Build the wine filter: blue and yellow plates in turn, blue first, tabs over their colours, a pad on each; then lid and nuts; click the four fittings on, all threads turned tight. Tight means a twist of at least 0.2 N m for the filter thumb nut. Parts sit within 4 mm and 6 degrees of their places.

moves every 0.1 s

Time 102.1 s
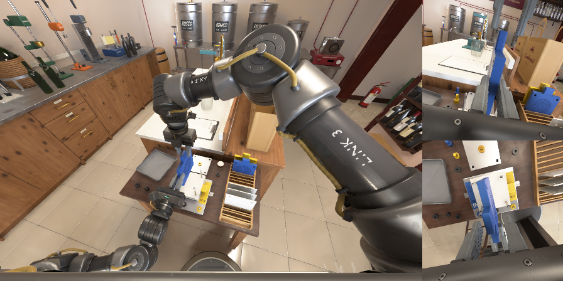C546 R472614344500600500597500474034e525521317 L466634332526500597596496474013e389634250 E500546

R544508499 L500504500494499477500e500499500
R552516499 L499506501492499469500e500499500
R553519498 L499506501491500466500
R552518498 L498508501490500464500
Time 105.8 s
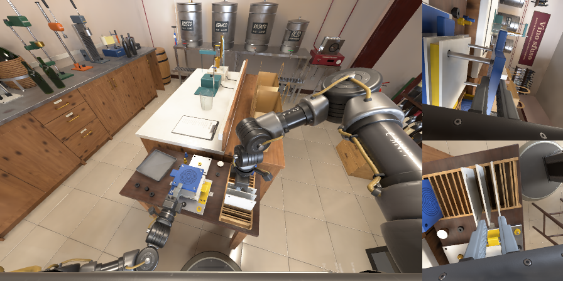C546 R529643321500600500477500403019e580542330 L461663334525503597504400502013e393636244 E500546

R512537487e504529501 L500503500
R509530490500500500500
R506519494
R502509497 L500500500500500500500
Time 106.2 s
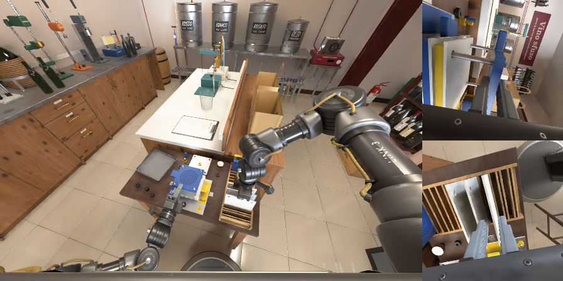C546 R532655317500600500474500403019e582552330 L461664334525503597504400502013e393637243 E500546

hold
hold
hold
R500502500 L500502500
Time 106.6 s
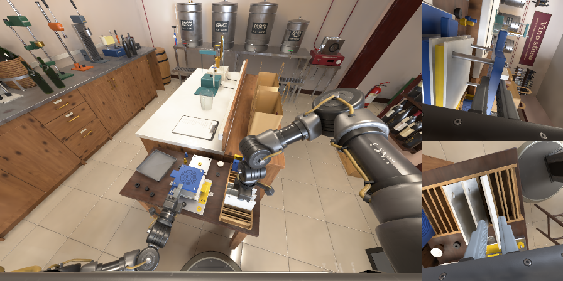C546 R533656317500600500474500403019e582553330 L461664334525503597504400502013e393637244 E500546

R500505500 L500505500499500500500e500499503
R501511500 L500511500498500499500e502500503
R501515500 L499516500498500499500
R501518500 L499519500497500499500
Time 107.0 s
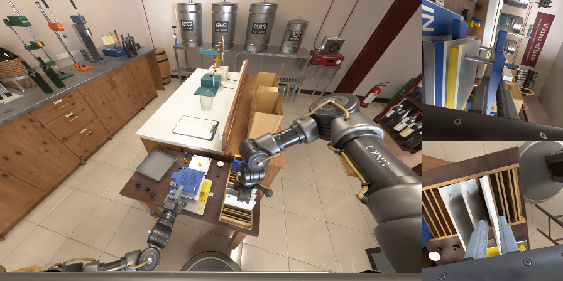C546 R533661317500600500474500403019e582556329 L461670334525506597503400505013e394637244 E500546

R500517500 L500518500497500499500
R499513500 L500514500
R500508500 L500509500499500500500
R500504500 L500504500499500500500
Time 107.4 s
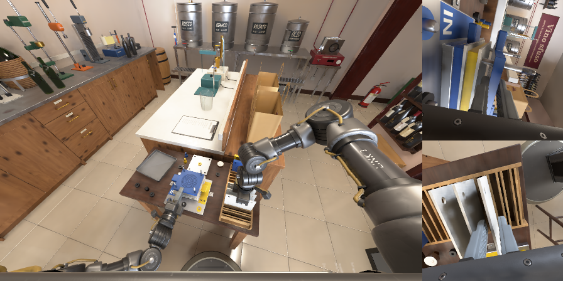C546 R533665317500600500474500403019e581561329 L461675334525509596503400508013e396638244 E500546

R500501500500500500481 L500502500499500500510
R500500500 L500500500500500500505
hold
hold
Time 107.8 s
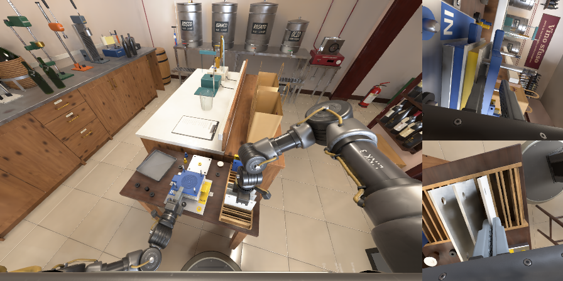C546 R533666317500600500474500403003e581561329 L461674334525509596503400508023e396638244 E500546

hold
hold
L500501499500500500500
hold
R500499500
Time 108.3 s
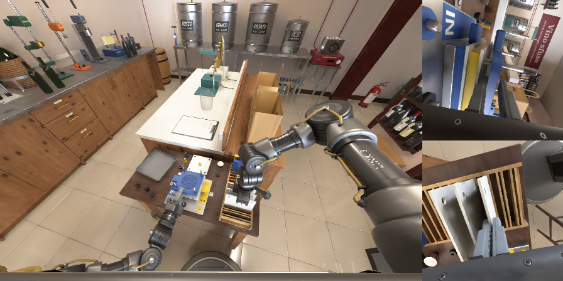C546 R533666317500600500474500403003e581561329 L461675334525509596503400508019e396638244 E500546

R500492499 L499499496
R499482500 L498498490
R494467501 L495497482500500501500
R486456503e489462503 L494494477501500504507e495499491
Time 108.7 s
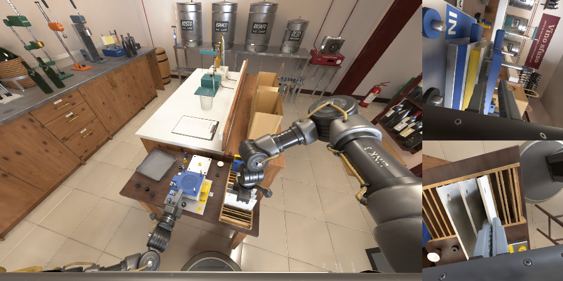C546 R532659317500600500474500403003e581556329 L460674330525509596503400508019e394637241 E500546

R472450507 L496485481505501514500e489495494
R459450511 L499476489508502524500e490495499
R452451513 L501469496511502532500e491495503
R451453514500499500500 L502468498511501535500e493496505
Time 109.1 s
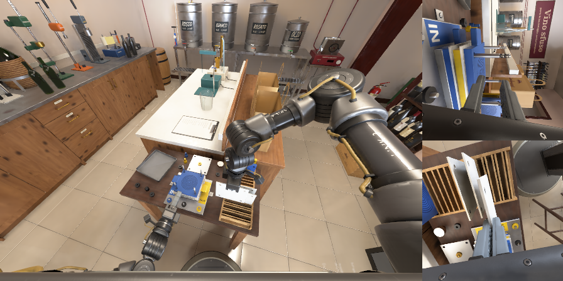C546 R519640321500600500474500403003e570540331 L460666325525507597530405499026e390635240 E500546

R453459516500493500500 L503467498512501536500e494497506
R456469518500486500500 L505467497512502535500
R459481522500475500500 L504466497512502536500
R461492525500466500500 L504466497512502536500
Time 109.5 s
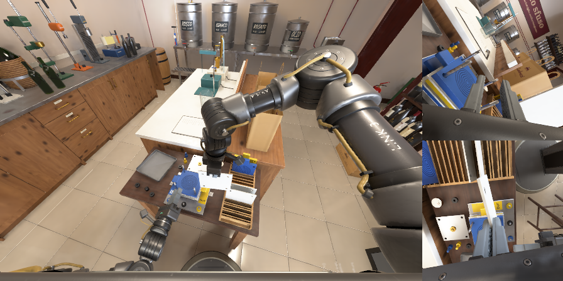C546 R501627328500600500492500400003e555530329 L461653324524504597571431485026e388634242 E500546

R464499526500461500500 L503467498512501536500
R465500525501459501500e462494492 L504467498512502535500e496497506
R467500522501459501500 L504467498511502534500e497497507
R468499518501459501500 L503470497510501531500e497498506
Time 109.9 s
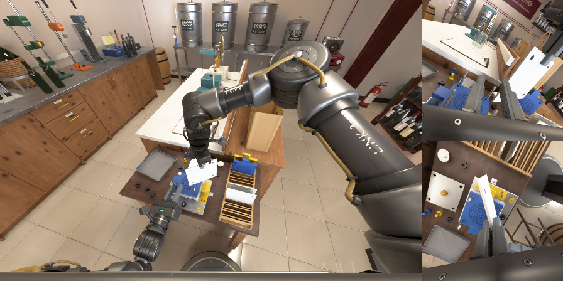C546 R487626337500600500545500410003e540528325 L462640323525501597594474476026e386633244 E500546

R470500514500459500500 L502478498508501524500
R471499512501459500500e468504490 L502486499506501516500
R472500510501461500500e472511492 L501493500
R473500509500463500500e475513492 L501498500501500503500
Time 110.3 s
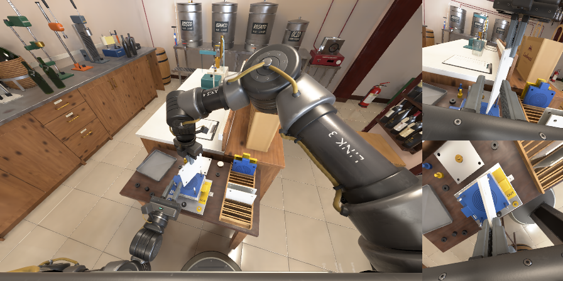C546 R475626342500600500585500447003e527529321 L463634322526500597597499474026e386632245 E500546

R480500507500471500500e480511493 L501500502
R487500505500480500500e487508495 L502500504
L503499509
R499500501500497500500 L505500514
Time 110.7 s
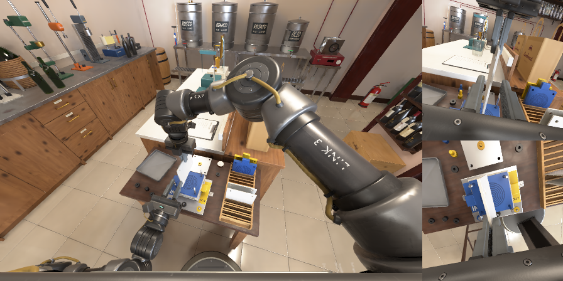C546 R469626344500600500597500474003e521533319 L464634324526500597597500474026e387633246 E500546

L505500517
L505500516
L503500512
L502500507
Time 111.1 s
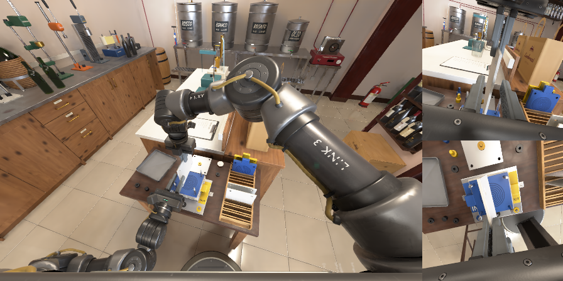C546 R469626344500600500597500474003e521533319 L465634330526500597597500474026e388633250 E500546

L501500503
hold
hold
hold
L500500500500500500474
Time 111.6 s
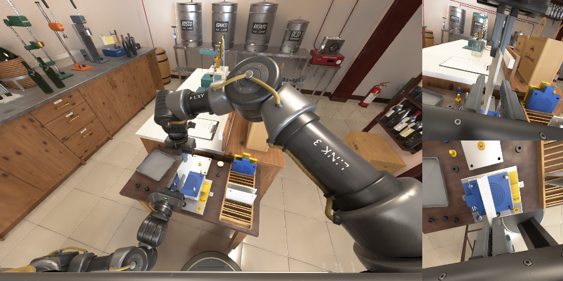C546 R469626344500600500597500474003e521533319 L465634331526500597597500474026e388633251 E500546

hold
hold
hold
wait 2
R500500500500500500516
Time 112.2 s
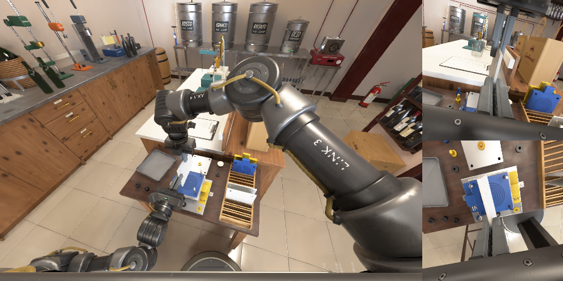C546 R469626344500600500597500474003e521533319 L465634331526500597597500474003e388633251 E500546

hold
hold
hold
hold
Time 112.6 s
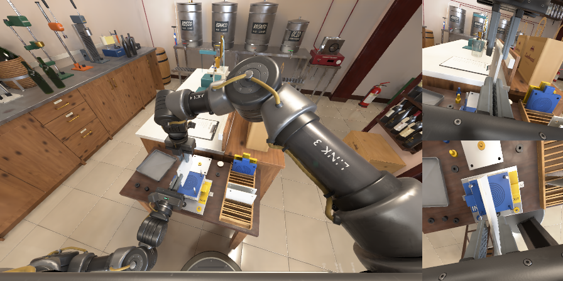C546 R469626344500600500597500474019e521533319 L465634331526500597597500474003e388633251 E500546

hold
R500495500
R500486500
R507481499 L500500500500500497500
R519483499 L500501500498500493500
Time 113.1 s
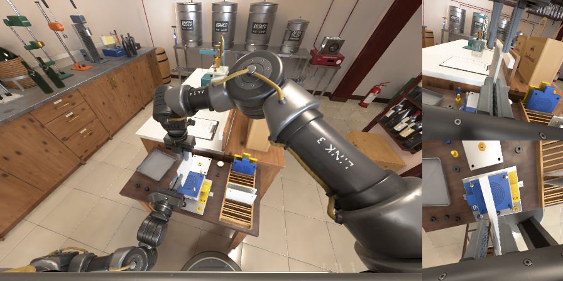C546 R469622344500600500597500474019e522530318 L465634331526500597597499474003e389633251 E500546

R533491499500500500515 L500503500496500486500
R545500499 L499505501493500477500
R552507498 L499507501491500470500e498498499
R554510498 L498509500490500465500e497498500
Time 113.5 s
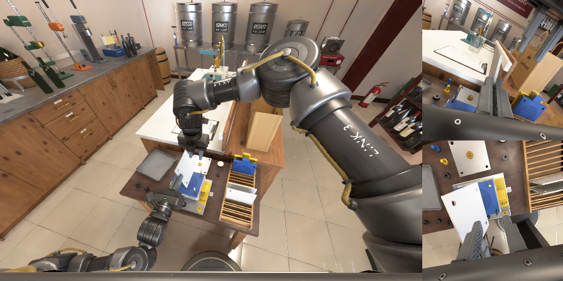C546 R485621344500600500597500474034e538526324 L465635331526500597592470475003e388633250 E500546

R551509498 L497509500490500463500
R547508497 L497509500490500463500
R539506498 L497508501490501464500
R528505498 L497510500490501465500
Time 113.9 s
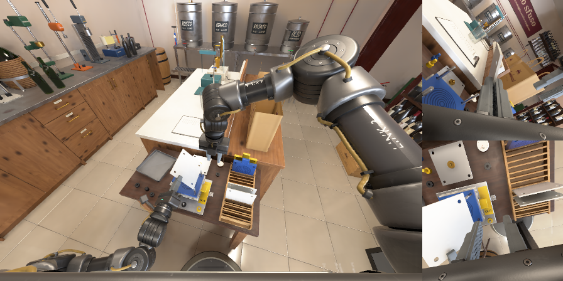C546 R503624343500600500597500474034e556526327 L464639331527500596566427482003e387633249 E500546

R515503499 L497512501491500468500
R506501500 L497514500492500471500e500500498
R501500500500500500500 L497516500493500475500
L496518500494500479500
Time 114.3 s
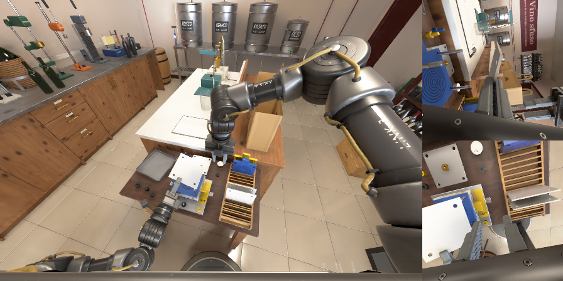C546 R507625343500600500597500474034e560526328 L463645332527500596532406491003e387633248 E500546

L497520501495500483500
L497522501496500485500
L498522501496501487500
L498522500496501489500
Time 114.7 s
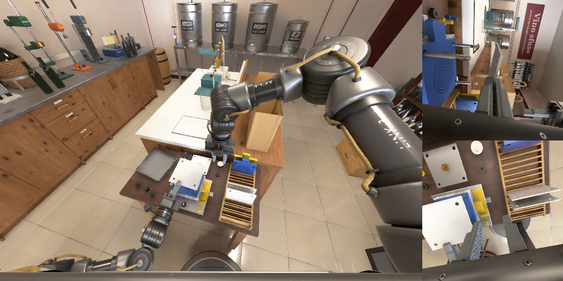C546 R507625343500600500597500474034e560527328 L461653332527500596511401497003e388634246 E500546

L497518500497500491500
L498513500498500493500
L499507500499500496500
L500503500
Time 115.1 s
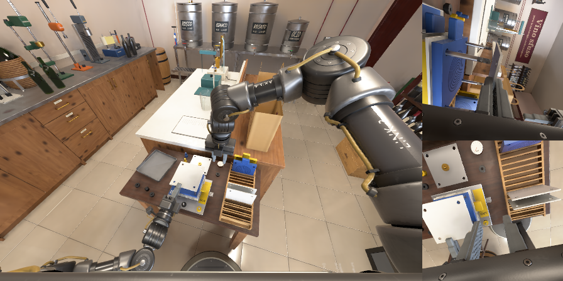C546 R507625343500600500597500474034e560527328 L461658332528500596501400500003e389634245 E500546

hold
hold
R504501503500495500500
R508503507500489500500e503497499 L500500500
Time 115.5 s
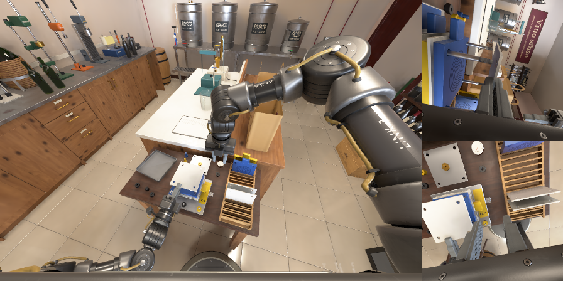C546 R508626344500600500598500478034e560526328 L461659332528500596501400500003e389634245 E500546

R517507513500478500500e507497499
R523509518500470500500e510499500 L500501500
R528511522500463500500e513499500 L499502500500500499500
R530512524500460500500e516506502 L500503500
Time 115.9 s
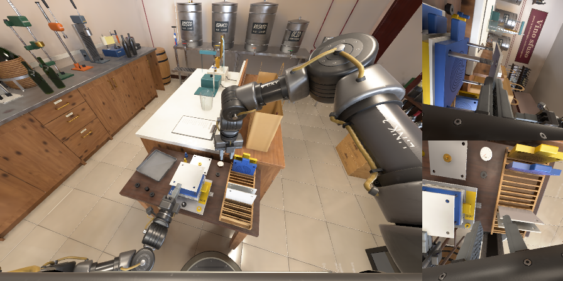C546 R517629351500600500598500519034e563526328 L460659332528500596500400500003e389634245 E500546

R530513524500459500500e517509502 L500504500
R531513525500459500500e520515503 L500505500
R531513525500458500500e520518503 L500505500498500501500
R531513525500458500500e520521503 L500505500496500501500
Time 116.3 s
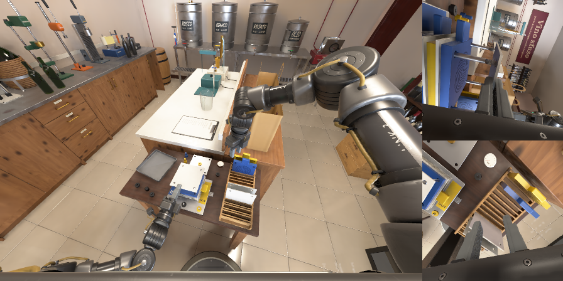C546 R529634361500600499573500569034e570531329 L460661332528501596501400501003e390635245 E500546

R530513524500458500500e517519502 L500504500495500501500
R529514523501461500500e515517501 L500504500494500501500
R528517522501468500500e510521502 L500505500
R527523522500477500500e509524502 L500507500498500501500
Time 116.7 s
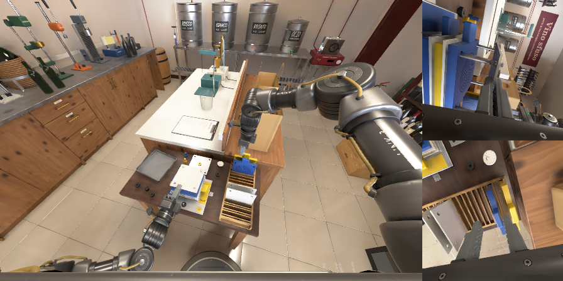C546 R540640370500600500533500594034e576539330 L460663332527508596502400508003e389634245 E500546

R525528520500487500500e503531502 L500508500
R522530518e503532502 L500507500
R516524513e502527501 L500505500
R511516508e500516500 L500503500
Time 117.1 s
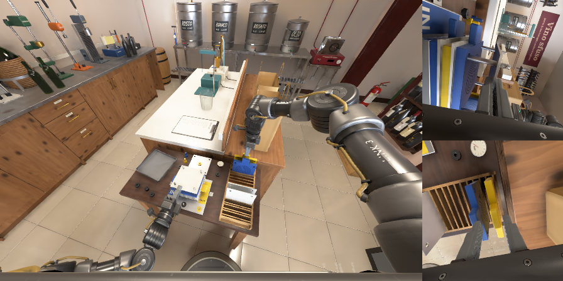C546 R548651376500600500526500597034e577550330 L460666332527508596502400508003e389635245 E500546

hold
R501502501
hold
R500500500
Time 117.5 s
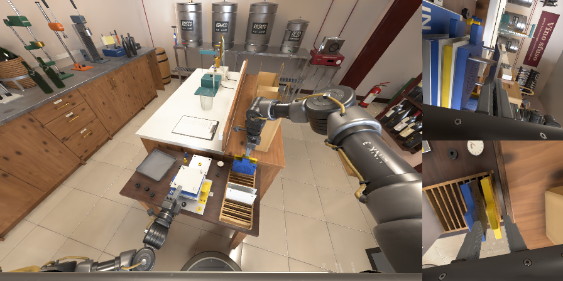C546 R549652377500600500526500597034e577552330 L460666332527508596502400508003e390635245 E500546

hold
R500501500 L500503500
R500503500 L500509499e503501502
R500507500 L500514499
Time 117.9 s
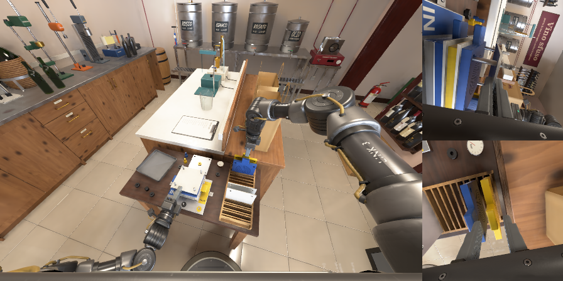C546 R549653377500600500526500597034e577552331 L460668332527508596502400508003e390635246 E500546

R500511500 L500516499499500500500
R500515500 L500513500
R500516500
R499514500
